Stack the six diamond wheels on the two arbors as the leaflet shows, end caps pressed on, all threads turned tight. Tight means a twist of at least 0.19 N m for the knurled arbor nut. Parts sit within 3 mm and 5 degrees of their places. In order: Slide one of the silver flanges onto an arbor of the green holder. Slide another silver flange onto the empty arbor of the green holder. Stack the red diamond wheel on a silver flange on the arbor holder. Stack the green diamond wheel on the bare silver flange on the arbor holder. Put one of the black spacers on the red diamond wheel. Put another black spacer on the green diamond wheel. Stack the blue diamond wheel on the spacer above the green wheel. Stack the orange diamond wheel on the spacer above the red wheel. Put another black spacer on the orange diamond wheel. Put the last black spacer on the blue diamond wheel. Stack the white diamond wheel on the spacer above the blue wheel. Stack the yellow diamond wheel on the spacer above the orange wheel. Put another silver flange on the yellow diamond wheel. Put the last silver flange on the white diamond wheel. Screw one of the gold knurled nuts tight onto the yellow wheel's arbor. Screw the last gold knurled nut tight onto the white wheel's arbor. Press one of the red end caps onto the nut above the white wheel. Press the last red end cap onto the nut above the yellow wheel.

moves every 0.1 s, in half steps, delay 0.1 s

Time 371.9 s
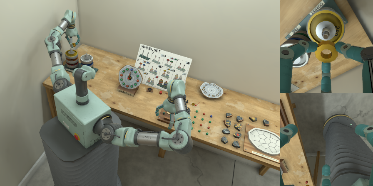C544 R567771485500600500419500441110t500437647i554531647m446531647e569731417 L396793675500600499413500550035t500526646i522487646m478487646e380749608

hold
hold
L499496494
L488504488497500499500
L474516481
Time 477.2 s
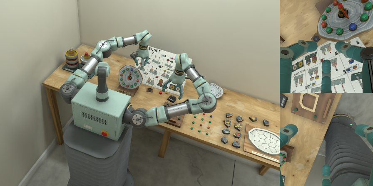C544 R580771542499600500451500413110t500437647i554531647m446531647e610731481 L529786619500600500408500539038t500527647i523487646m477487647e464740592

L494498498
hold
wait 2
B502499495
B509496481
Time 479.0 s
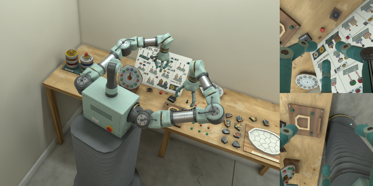C544 R599771529500600500434500425110t500437647i554531647m446531647e617731463 L565786614500600500418500557038t500527647i523487646m477487647e497740602

hold
hold
hold
hold
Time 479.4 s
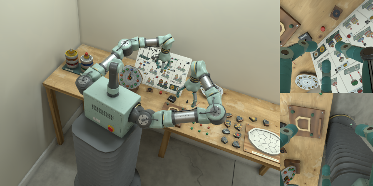C544 R601771529499600500434500425110t500437647i554531647m446531647e617731463 L566787615500600500418500557038t500527647i523487646m477487647e497740602

hold
hold
L502518498500504500500
L504538497500508500500
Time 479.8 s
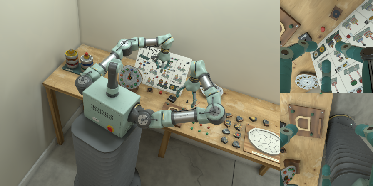C544 R600771529499600500434500425110t500437647i554531647m446531647e617731463 L566787615500600500418500557038t500527647i523487646m477487647e497740602

L509570496500512500500
L515596495500516500500
L519618494500520500500
L523630493500522498500
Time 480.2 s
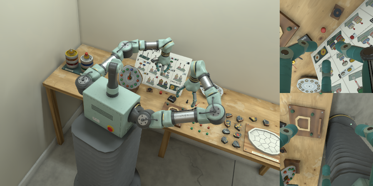C544 R600771529499600500434500425110t500437647i554531647m446531647e617731463 L568796614500600500421500562038t500527647i523487646m477487647e499746603

L523634491500522498500
L521634492502522498500
L517626493502520500500
L513612495502516500500
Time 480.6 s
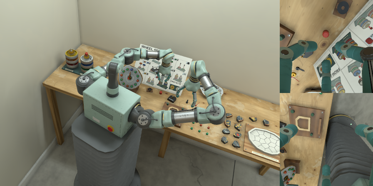C544 R601771529499600500434500425110t500437647i554531647m446531647e617731463 L573821613500600500431500572038t500527647i523487646m477487647e503763603

L509588496500512500500
L504564497500508498500
L500540498
L498522498
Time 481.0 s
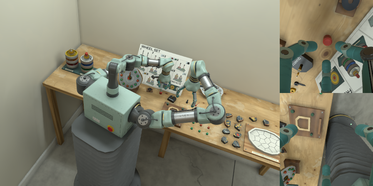C544 R601771529499600500434500425110t500437647i554531647m446531647e617731463 L575834613500600500435500576038t500527647i523487646m477487647e505770601

hold
hold
hold
hold
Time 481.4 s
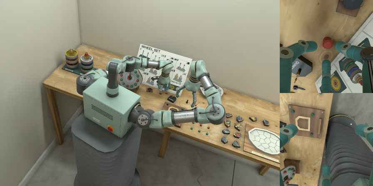C544 R600771529499600500434500425110t500437647i554531647m446531647e617731463 L575837613500600500436500577038t500527647i523487646m477487647e505772601

L495500497
L493504497
L491508498
L489510498500500502500
L489510498
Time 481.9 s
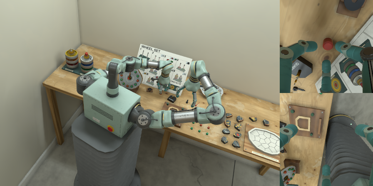C544 R600771529499600500434500425110t500437647i554531647m446531647e617731463 L575838613500600500436500577038t500527647i523487646m477487647e505773601

L492512500
L494512499
L496512499
L496512499
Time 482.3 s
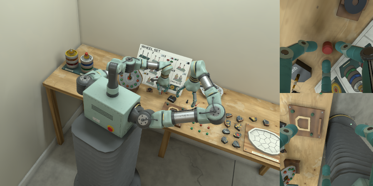C544 R600771529499600500434500425110t500437647i554531647m446531647e617731463 L574841613499600500436500577038t500527647i523487646m477487647e504774601

L496512499
L496512499
L496512499
L496510499
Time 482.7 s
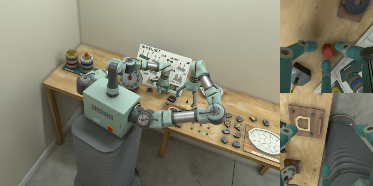C544 R600771529499600500434500425110t500437647i554531647m446531647e617731463 L574844613499600500436500577038t500527647i523487646m477487647e505776601

hold
hold
Lt500498500m501500500
Lt500490500i493504500m508504500
